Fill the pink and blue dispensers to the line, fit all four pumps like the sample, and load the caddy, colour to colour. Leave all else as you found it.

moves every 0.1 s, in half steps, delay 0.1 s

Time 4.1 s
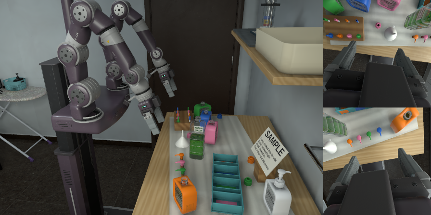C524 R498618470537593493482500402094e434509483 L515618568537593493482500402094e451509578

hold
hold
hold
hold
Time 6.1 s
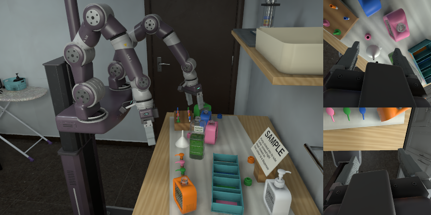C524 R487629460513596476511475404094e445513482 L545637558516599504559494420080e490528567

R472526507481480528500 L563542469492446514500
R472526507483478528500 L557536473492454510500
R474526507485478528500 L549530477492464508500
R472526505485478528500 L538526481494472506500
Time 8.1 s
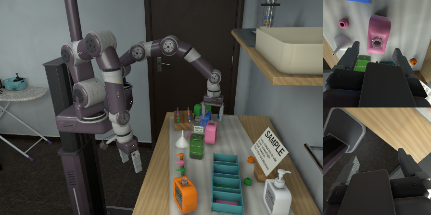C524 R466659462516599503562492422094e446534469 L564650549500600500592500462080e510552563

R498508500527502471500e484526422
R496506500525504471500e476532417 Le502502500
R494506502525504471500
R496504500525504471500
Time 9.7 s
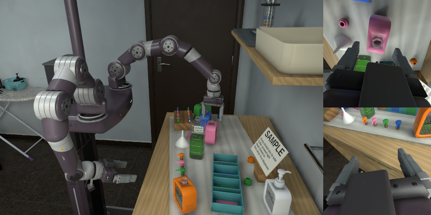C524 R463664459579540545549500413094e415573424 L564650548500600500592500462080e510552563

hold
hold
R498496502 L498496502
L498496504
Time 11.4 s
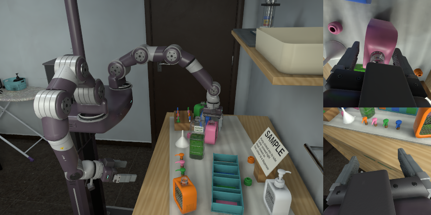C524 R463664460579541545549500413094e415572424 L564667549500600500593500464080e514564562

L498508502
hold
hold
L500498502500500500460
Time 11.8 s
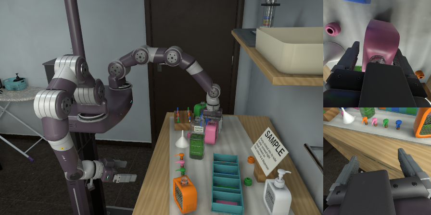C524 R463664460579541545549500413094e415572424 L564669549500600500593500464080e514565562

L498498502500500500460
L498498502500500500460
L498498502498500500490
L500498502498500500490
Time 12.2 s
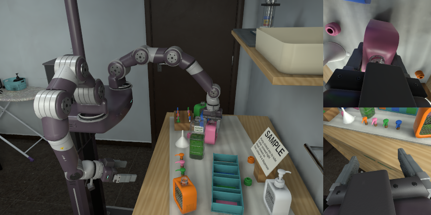C524 R463664460579541545549500413094e415572424 L564669549500600500593500464058e514565562

L500498502500500498490
hold
L498498502500500500500
hold
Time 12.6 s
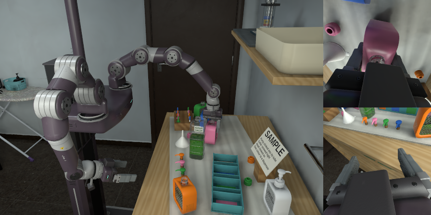C524 R463664460579541545549500413094e415572424 L564669549500600500593500464058e514565562

hold
hold
L498468502
L498440502500502500500
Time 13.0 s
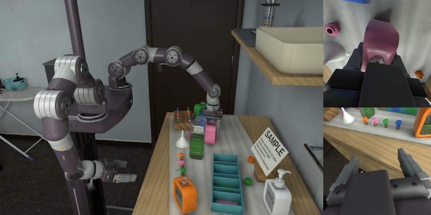C524 R463664460579541545549500413094e415572424 L564669549500600500593500464058e514565562

L496430502500512500500
L494444502500524500500
L490464498500540500500
L484482496500556500500
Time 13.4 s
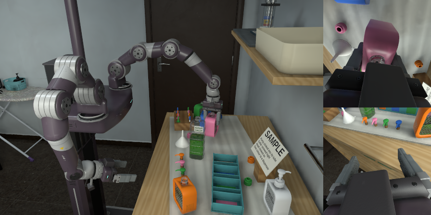C524 R463664460579541545549500413094e415572424 L564656549501600500588499453058e511556563

L480496494500568500500
L478502494500574500500
L476506491500578500500
L474506491500580500500
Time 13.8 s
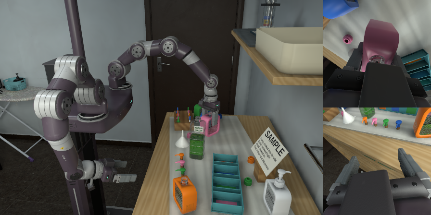C524 R463664460579541545549500413094e415572424 L560656547500600500555500416058e509553562

L474506491500580500500
L476506493500578502500
L480510496500570500500
L484516498500562500500
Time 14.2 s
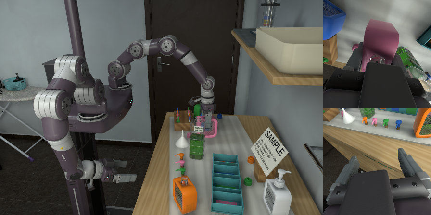C524 R463664460579541545549500413094e415572424 L555658545500600500501500400058e508551560

L490524498500546500500
L496528500500530500500
L498520502500516500500
hold
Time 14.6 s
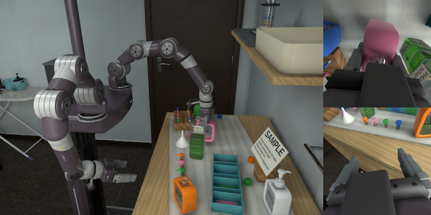C524 R463664460579541545549500413094e415572424 L554663544499600500472500404058e508554559

L498498502500500498500
hold
hold
L500510504
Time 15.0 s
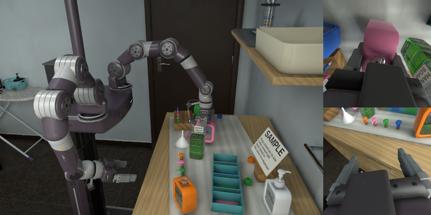C524 R463664460579541545549500413094e415572424 L554663544500600500471500404058e508554559

L502524504
L500526504
L500518504
L498510504
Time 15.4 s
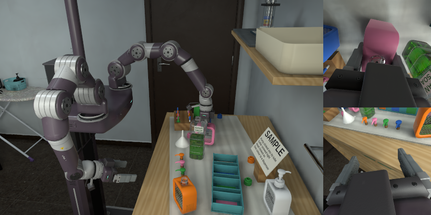C524 R463664460579541545549500413094e415572424 L554668545500600500471500404058e510558559

L498506502500500500522
hold
hold
hold
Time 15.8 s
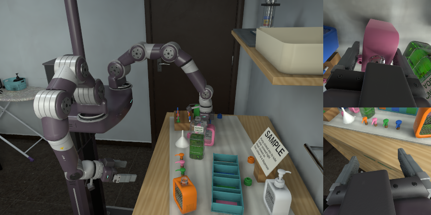C524 R463664460579541545549500413094e415572424 L554669545500600500471500404080e510559559

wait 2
L498470502
L498438502
L498416502500496500500
L498414504500490500500
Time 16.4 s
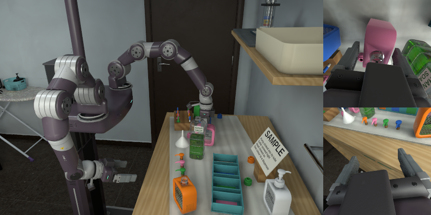C524 R463664460579541545549500413094e415572424 L554663545500600500471500404080e509555559

L500422512500474500500
L501438524500456502500
L505462544498440502500
L511484562498430500500
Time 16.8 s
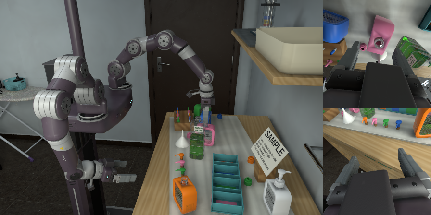C524 R463664460579541545549500413094e415572424 L554648547500600500488500401080e504544562

L512502576500420500500
L514510582500412500500
L514514582500410500500
L512512580500414500500
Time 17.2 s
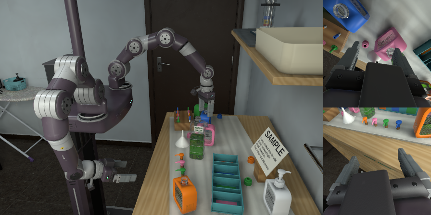C524 R463664460579541545549500413094e415572424 L557647561500600499544499410080e506543570

L512510576500422500500
L510508572500432500500
L509506564502444500500
L509500554502456500500
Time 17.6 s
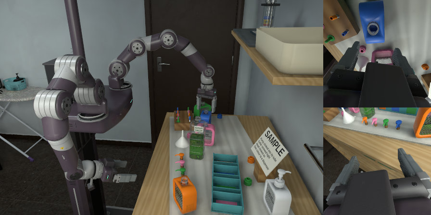C524 R463664460579541545549500413094e415572424 L561650577500600499586500449080e508546579

L505498532500474500500
L500498514
hold
hold
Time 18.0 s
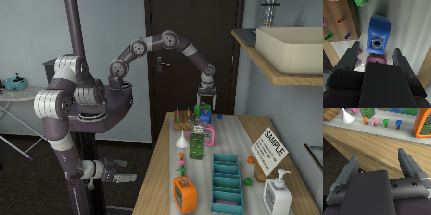C524 R463664460579541545549500413094e415572424 L562650584500600499595500468080e509548583

L498524500
L498548500
L498558500
L498554502
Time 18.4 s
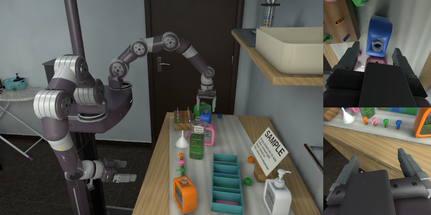C524 R463664460579541545549500413094e415572424 L562655584500600500595500468080e510551583

L498548502
L498540502
L496530500
L498520502
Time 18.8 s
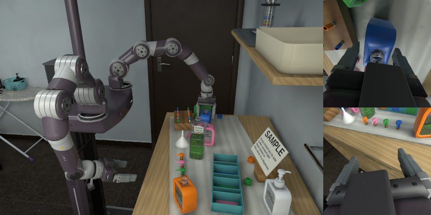C524 R463664460579541545549500413094e415572424 L562666584499600500595500468080e513558583

L498512502
L500506502
L498502500
hold
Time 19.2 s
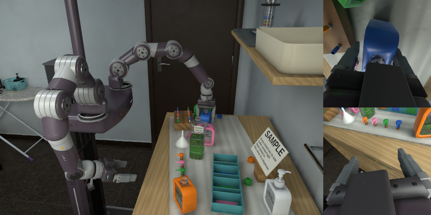C524 R463664460579541545549500413094e415572424 L562669584500600500595500468080e514561583

hold
L498498502500500500460
L498498502500500500460
L498498502500500500460
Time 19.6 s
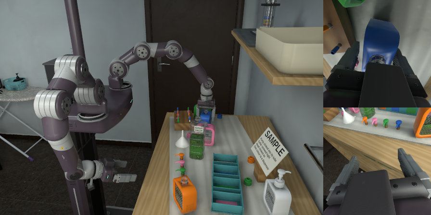C524 R463664460579541545549500413094e415572424 L562669584500600500595500468078e514561583

L498498502500500500490
L498498502500500500490
L498498502500500500490
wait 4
L498468500
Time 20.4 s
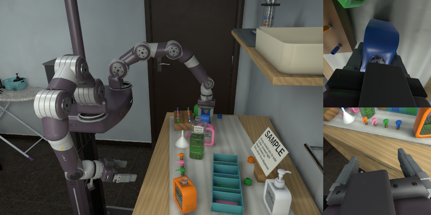C524 R463664460579541545549500413094e415572424 L562669584499600500595500468058e514561583

L496436498
L488410490502504498500
L474404479502508498500
L457408463504516500500
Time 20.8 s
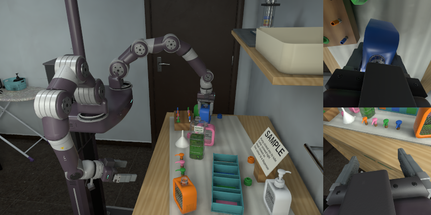C524 R463664460579541545549500413094e415572424 L561656582501600501594499466058e511552582

L443416451508524500500
L435426441510532500500
L433432437510536502500
L433438433508540502500
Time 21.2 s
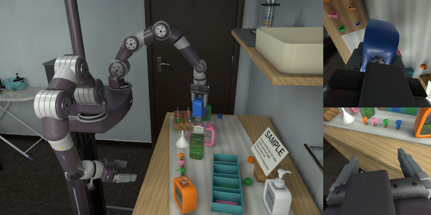C524 R463664460579541545549500413094e415572424 L549639572503600506586501449058e499535575

L432442430508546502500
L430450426508550504500
L430454422508554506500
L432462416506560508500
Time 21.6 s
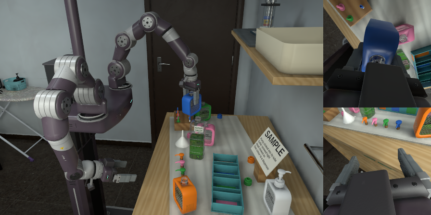C524 R463664460579541545549500413094e415572424 L535628557504599511565506424058e486524567

L432470412504564510500
L432478408500566514500
L434486407498568518500
L436498405496570520500
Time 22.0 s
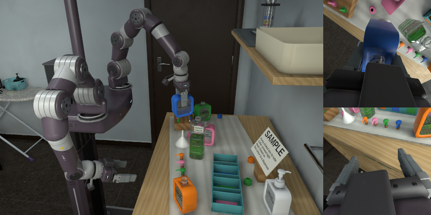C524 R463664460579541545549500413094e415572424 L521622539503599513524512404058e476519560

L438510403496570522500
L440520403494572522500
L444528403494572522500
L448538405494574518500
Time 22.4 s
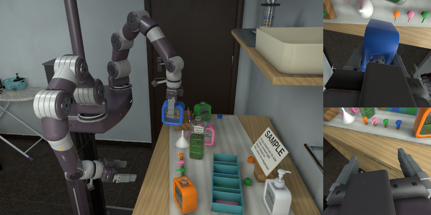C524 R463664460579541545549500413094e415572424 L508625519494599512473509404058e474521550

L452546407494574514500
L458554411494574510500
L462558413492572506500
L466564413492572500500
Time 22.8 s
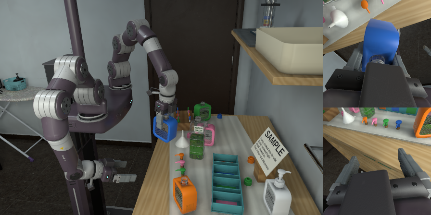C524 R463664460579541545549500413094e415572424 L498635500491599513428503431058e474530536

L470568413490570496500
L472572417488566494500
L474572421486562494500
L478568429486554496500
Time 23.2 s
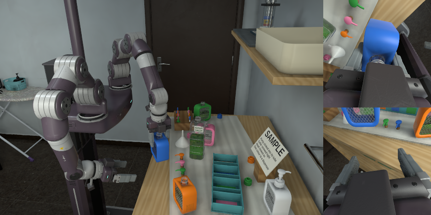C524 R463664460579541545549500413094e415572425 L492650483499599510404501473058e471542523

L481562442486544500500
L485560458486532502500
L491552474490520502500
L496532488494510502500
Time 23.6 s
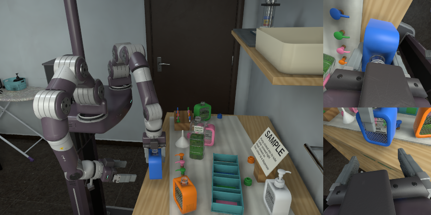C524 R463664460579541545549500413094e415572425 L488663472500600502400500501058e469553515

L498512498496504500500
L500500502
hold
hold
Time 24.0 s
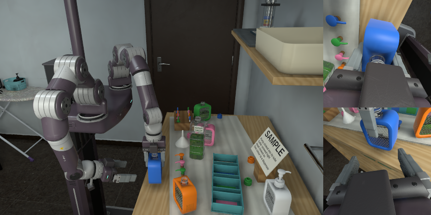C524 R463664460579541545549500413094e415572425 L488666471500600500400500503058e470556514

hold
hold
L500500502
hold
L500498502
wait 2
L500504506516500498500
